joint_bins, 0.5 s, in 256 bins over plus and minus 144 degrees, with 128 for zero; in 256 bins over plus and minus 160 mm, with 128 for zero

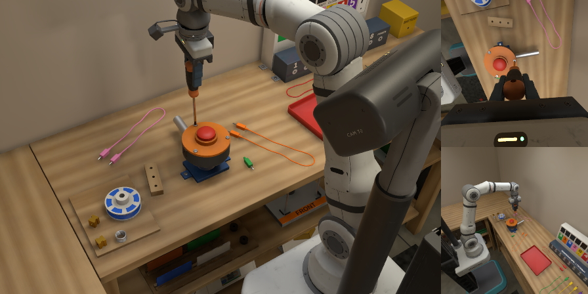R joints -9 15 92 0 73 106, 563 79 1120, 1 0 -100, 99 -12 1, 31. Torso joints 470. Base. Camera -334 593 1920, 59 -39 -71, -53 -84 2

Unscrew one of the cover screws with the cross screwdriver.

128 128 128 128 128 73 51 128 128 128 128
